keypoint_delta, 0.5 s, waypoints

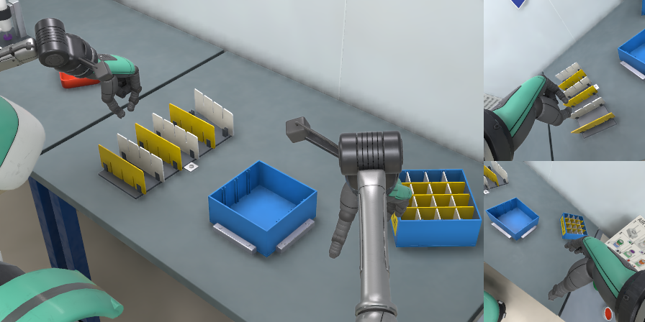R 143 713 747, -18 98 -4, 52 13 84, 96, tips 15 -12 123, 21 106 124, 4 106 125, -13 107 122, -28 104 102. L -235 766 1138, 5 100 6, -67 8 -74, 1, tips 15 -34 123, 16 -58 124, 6 -44 74, -10 -40 65, -21 -39 59. Base. Camera 1739, -1 62 79, 100 2 0

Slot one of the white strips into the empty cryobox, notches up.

R500500500 L499565516496501497505499505t500503501i499495501m500500501r500500501l501500500 B500500500
